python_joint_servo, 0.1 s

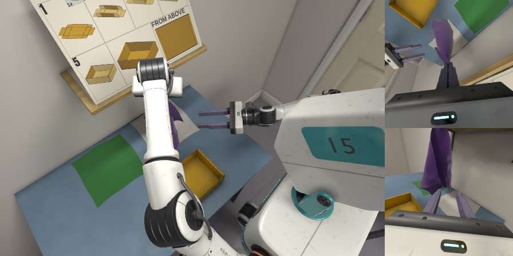R joints 55 66 -65 134 -159 32 57, 516 -99 196, 76 60 -25, 62 -79 0, 48. L joints 140 11 -124 60 -37 72 172, 586 32 380, 35 -31 -88, 71 70 4, 2. Torso joints 292. Base. Camera 183 332 969, 36 -41 -84, -73 -69 2
right.servo_j([0.968, 1.148, -1.132, 2.340, -2.770, 0.562, 0.988])
right.gripper.move(0.048)
left.servo_j([2.442, 0.187, -2.169, 1.046, -0.645, 1.251, 3.004])
left.gripper.move(0.002)
torso.move(0.292)
base.move(0.000, 0.000, 0.000)

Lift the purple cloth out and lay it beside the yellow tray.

left.servo_j([2.442, 0.187, -2.169, 1.046, -0.645, 1.250, 3.005])
left.gripper.move(0.000)
